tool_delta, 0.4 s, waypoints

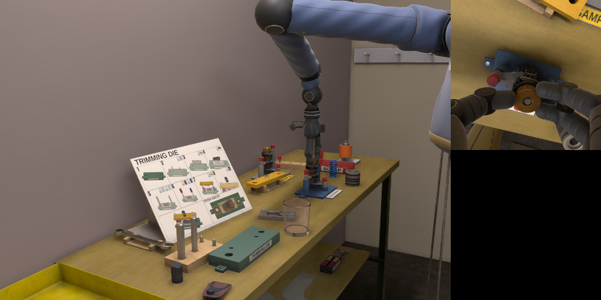R 326 454 1784, 1 100 2, 32 -2 95, 23, tips 0 -24 158, 15 21 159, -15 23 160. Base. Camera 573, -1 22 98, 100 3 0

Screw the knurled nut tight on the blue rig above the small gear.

R501500501501498591485t500505498i500496498m500494498 B500500500
